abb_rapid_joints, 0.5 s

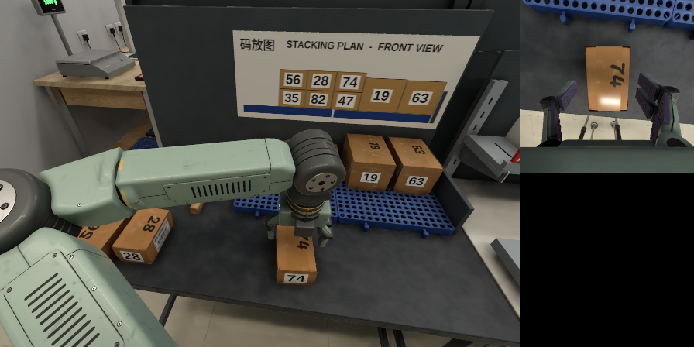R joints -57 106 71 137 81 88 -79, 583 -88 920, 26 -2 -96, -8 -100 0, 95. Torso joints 611. Base. Head -1 38. Camera 242 -2 1354, 79 -2 -61, -2 -100 0
MoveAbsJ [-57.0,105.7,71.2,136.9,80.6,87.6,-78.5], vmax, fine, tool0;
g_MoveTo 95.1;
Set_torso [611.1];
Set_base [0.0,0.0,0.0];
Set_head [-1.4,37.8];

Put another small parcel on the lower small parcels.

MoveAbsJ [-56.2,102.9,80.7,139.8,89.6,83.4,-81.2], vmax, fine, tool0;
Set_base [0.0,-0.2,0.0];
Set_head [-1.6,37.8];
